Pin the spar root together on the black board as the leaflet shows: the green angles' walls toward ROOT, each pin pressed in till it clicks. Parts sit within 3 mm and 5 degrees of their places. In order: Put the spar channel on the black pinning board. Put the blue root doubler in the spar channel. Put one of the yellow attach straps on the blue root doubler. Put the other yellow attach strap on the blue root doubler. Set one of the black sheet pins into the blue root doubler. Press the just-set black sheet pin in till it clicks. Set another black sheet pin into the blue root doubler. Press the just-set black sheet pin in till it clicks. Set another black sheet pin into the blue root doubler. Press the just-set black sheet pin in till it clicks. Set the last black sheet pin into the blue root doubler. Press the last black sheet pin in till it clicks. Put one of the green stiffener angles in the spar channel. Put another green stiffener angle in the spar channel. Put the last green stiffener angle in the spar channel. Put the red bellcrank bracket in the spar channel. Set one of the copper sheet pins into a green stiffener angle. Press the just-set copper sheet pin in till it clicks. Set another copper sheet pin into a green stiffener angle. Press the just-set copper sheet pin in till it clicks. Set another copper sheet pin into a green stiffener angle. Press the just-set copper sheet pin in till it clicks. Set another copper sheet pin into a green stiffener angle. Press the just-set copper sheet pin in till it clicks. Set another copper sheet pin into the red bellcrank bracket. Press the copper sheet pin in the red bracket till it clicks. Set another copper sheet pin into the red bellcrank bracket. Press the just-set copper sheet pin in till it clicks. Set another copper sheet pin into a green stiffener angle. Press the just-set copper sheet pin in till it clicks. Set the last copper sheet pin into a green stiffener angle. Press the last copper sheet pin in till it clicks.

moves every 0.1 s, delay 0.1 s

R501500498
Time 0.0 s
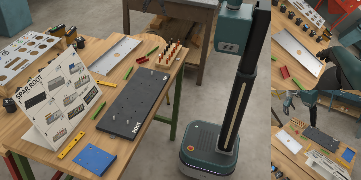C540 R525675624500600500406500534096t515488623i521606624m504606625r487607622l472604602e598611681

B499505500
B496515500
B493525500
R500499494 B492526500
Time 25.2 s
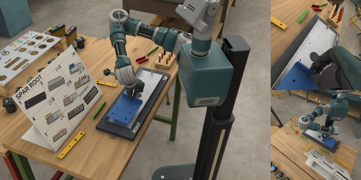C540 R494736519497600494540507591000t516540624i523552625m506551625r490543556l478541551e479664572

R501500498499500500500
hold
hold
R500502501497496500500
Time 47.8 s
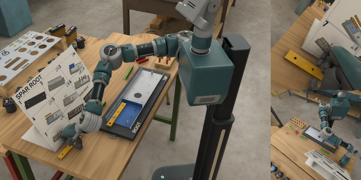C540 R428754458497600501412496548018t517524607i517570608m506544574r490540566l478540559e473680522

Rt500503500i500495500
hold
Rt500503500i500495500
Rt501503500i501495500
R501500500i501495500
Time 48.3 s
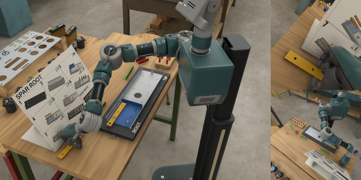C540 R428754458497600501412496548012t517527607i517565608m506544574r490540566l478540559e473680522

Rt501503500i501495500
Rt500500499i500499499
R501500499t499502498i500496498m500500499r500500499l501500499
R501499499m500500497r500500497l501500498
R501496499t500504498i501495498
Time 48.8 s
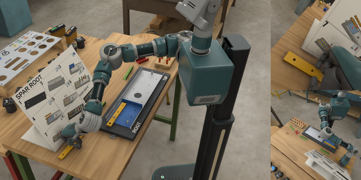C540 R428754458497600501412496548010t517528606i518563608m506544573r490540565l479540558e473680522

R502486501500498500500t500505499m500500497r500500497l500500498
R504473504500495500500t500505498i501493497m500500497r500500497l500500498
R507469509500488500500t500506498m500500497l500500498
R510474514500480501500t500507496i501492496m500500497r500500497l500501498e496478534
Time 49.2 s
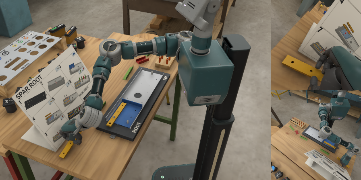C540 R430745460496600501408496540010t518528607i518563608m506544569r490540561l479540556e472674528

R513482518500476501500e498479540
R515488519500474501500t501508496i502490496m500500497r500501497l500501498
R515492518501473501500
R516492516501473501500t500508496m500500497l500501498
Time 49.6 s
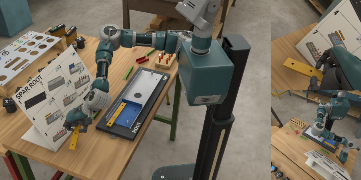C540 R435739468494600500400494502010t518528607i518563609m506544565r490541558l478541553e472666546

R517493515500473500500m500501498r499501498l500501498e508490542
R517493515500473500500e510490542
R516493515500473501500e512492541
R517494514500473501500m500501499r500502499l500500499e513494537
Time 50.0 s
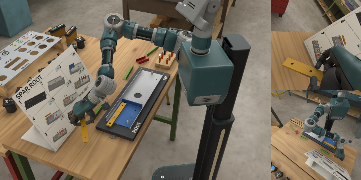C540 R442736475493600498408493462010t518528607i518562609m506545564r490542556l478542552e476662564

R517496513500473501500e514495535
R517499513499473500500e514496530
R518501512499473500500e514494526
R519501512500473500500e514487522
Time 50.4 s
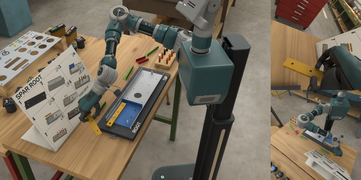C540 R451735481494600494435491425011t518528608i518563609m506546563r490543556l478542551e482660578

R519501511500473500500
R518500509499474500500e510485510
R518500508499475500500e508490508
R517501507500477500500e506499509
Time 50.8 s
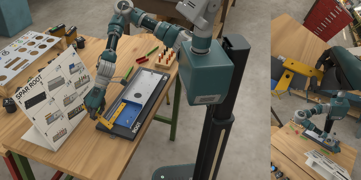C540 R458735486496599491467490406011t518528608i518563609m506546563r490543556l478542551e487654583

R516501507500478500500e506517515
R519501506499476500500
R521500507499473500500
R522500507499472500500
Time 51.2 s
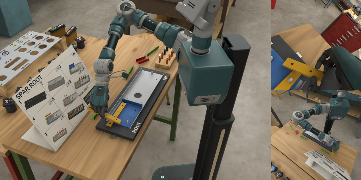C540 R464736489499599489497489401011t518528608i518563609m506546563r490543556l478542551e489663590

R522500505499471499500
R522500504499472499500
R522500504499472500500e496513495
R522501504499472500500e494509493
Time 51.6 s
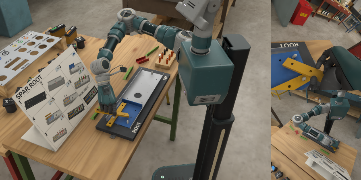C540 R474736491504599488538488408011t518528608i518563609m506546563r490543556l478542551e489672590

R522501503499473499500e492508490
R522501502499473499500e491505488
R523501501500473499500
R524500500500473499500
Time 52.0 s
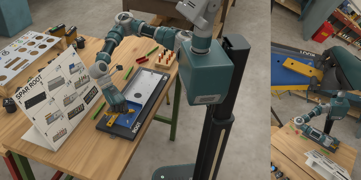C540 R483737492509599490572486432011t518528608i518563609m506546563r490543556l478542551e485674585

R523501500500473499500
R519506500500478499500
R513511499500485499500
R508509499500493500500
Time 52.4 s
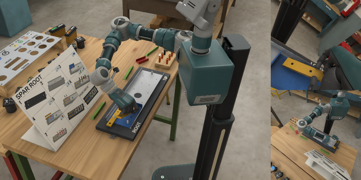C540 R491739493513599493590485458011t518528608i518563609m506546563r490543556l478542551e481678578

R503504499500498500500
hold
hold
R501499499
Re500495501
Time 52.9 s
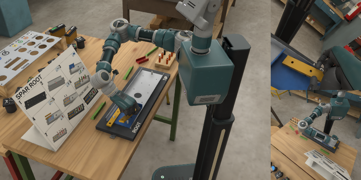C540 R492740493514599493590485460011t518528607i518563609m506546563r490543556l478542551e481679578

hold
hold
R501487499502499500500
R501475499504499499500
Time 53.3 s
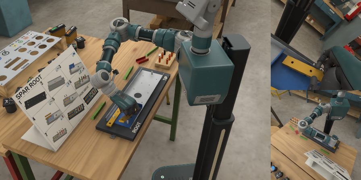C540 R492740493514599494590485460011t518528608i518563609m506546563r490543556l478542551e481676577

R501481497507499497500
R501496497512498496500
R501508497514497495500
R501514497513497495500
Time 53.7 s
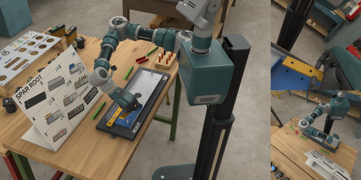C540 R492734493518598507591486461011t518528607i518563609m506546563r490543556l478542551e477674570

R501514497510498496500
R502511498508499498500
hold
R501501499501499500500
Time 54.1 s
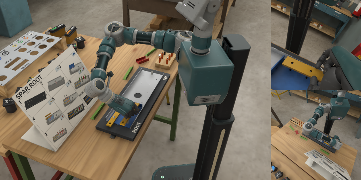C540 R492740492523595522591487461011t518528607i518563609m506546563r490543556l478542551e475676563

hold
R501500499
hold
hold
hold
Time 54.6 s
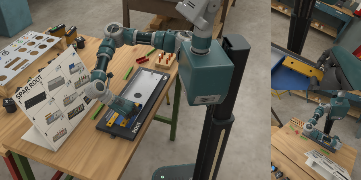C540 R492740492523595522591487462011t518528607i518563609m506546563r490543556l478542551e475676563

R502500499
hold
R501500499
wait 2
R501501499502500499500
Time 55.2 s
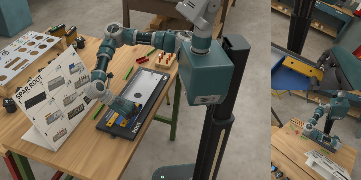C540 R492740492523595522591487462011t518528607i518563609m506546563r490543556l478542551e475677563

R501503498504500498500
R501504498
R501505499
R501506500501500500500
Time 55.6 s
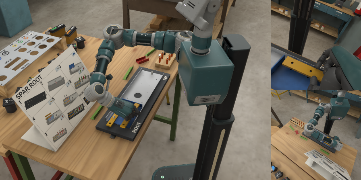C540 R492742492525594525591486461011t518528607i518563609m506546563r490543556l478542551e474678561

R501506500
R501506499
R501505499
R501505499
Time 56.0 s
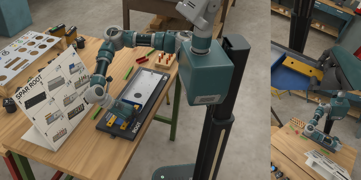C540 R492745492525593526591486461011t518528608i518563609m506546563r490543556l478542551e474679560

R501504499
R501503499
R501502499
hold
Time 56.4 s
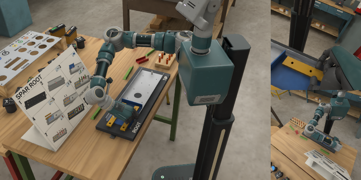C540 R492746492525593526591486461011t518528607i518563609m506546563r490543556l478542551e474681560

hold
R501500499
hold
Rt499506497i501492496
Rt499502499i500497499
R501501500t500499500i500501500
Rt500498500i500502500
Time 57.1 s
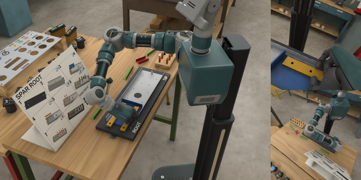C540 R492746492525593525591486461011t518528608i518563609m506546563r490543556l478542551e474681560

Rt500497500i500503500
Rt500497500i500503500
R502500499i500504501
Rt500499500i499504501
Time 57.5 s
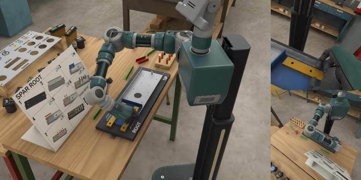C540 R492747492525593525591486461015t518525608i518564608m506546563r490543556l478542551e474681560

Rt500501500i499504501
Rt500501500
hold
R501498499i500503501
R501494499
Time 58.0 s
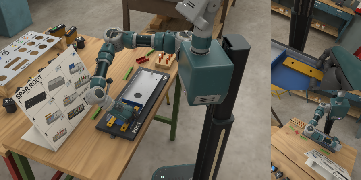C540 R492746492525593525591486461016t518526608i518569609m506546563r490543556l478542551e474681560

R501488499i500502500m500500501e500491502
R501483500i500499499m500499505r500500503l500499501e500489502
R502482500t500501499m500499506r500498506l501498505e500489502
R502485499i500498499m500500506r500496505l501499504
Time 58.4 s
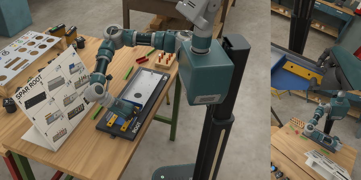C540 R492740492525593525591486461016t518526607i518568609m506545567r490543559l478541552e474676561

R501491499m500500506r500498505l501499506
Rm500499505r500501503
Rm500499504r500501503l500499504
Rr500500502
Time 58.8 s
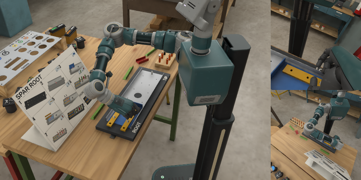C540 R492738492525593526591486461014t518527607i518567608m506544573r490541564l479540558e474675561

hold
Rr500499501 B499501495
B497503487
B494505477
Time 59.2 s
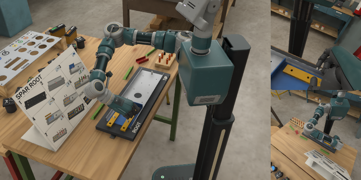C540 R493738493525593525590486460014t518527606i518567608m506544574r490540565l478539560e476675562

B492508468
B490511460
B489513452
B488514445
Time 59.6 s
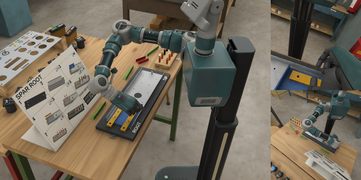C540 R497738499528593522585486449014t518527606i518567608m506544574r490540566l478539560e488675570

B486516438
B485518433
B484519428
B483520424
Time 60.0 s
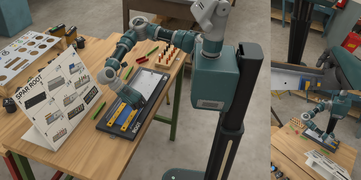C540 R506738508532593516573486433014t518527606i518567608m506544574r490540566l478539560e511675579

B482521421
B482521419
B482521419
B482521420
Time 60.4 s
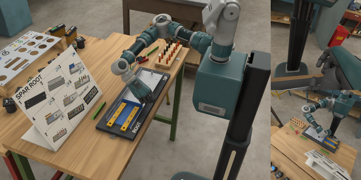C540 R519738516535593508555486418014t518527606i518567608m506544574r490540566l478539560e541675583

B482521421
B483521423
B484520427
B485518432
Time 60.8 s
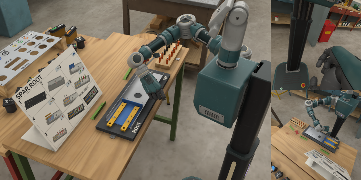C540 R532738520536593499534486407014t518527606i518567608m506544574r490540566l478539560e570675580

B486516438
B487514444
B489512451
B491511459
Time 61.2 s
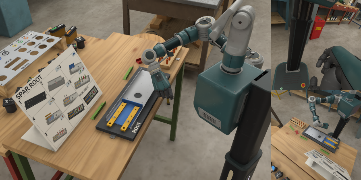C540 R544738521535593493516486402014t518527606i518567608m506544574r490540566l478539560e590675574

B492509467
B494506476
B497503485
hold
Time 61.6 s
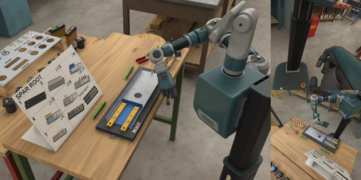C540 R548738521534593491510486401014t518527606i518567608m506544574r490540566l478539560e599675570

hold
hold
hold
hold
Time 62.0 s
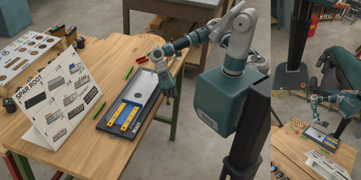C540 R547738522534593490510486401014t518527606i518567608m506544574r490540566l478539560e599675571

Rt500499501i499501502m500500501
Rt500494509i499509511m499501512
Rt500480517i501523517m498513534
Rt499469516i505532513m499544547
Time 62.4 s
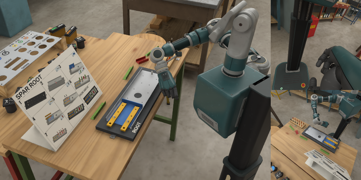C540 R547738521534593491510486401027t518520616i516578620m505545589r490540566l478539560e599675571

Rt500468507i504525505m501558537
Rt498480500i505512500m502547517
Rt498491498i503505499m502526502
Ri503503499
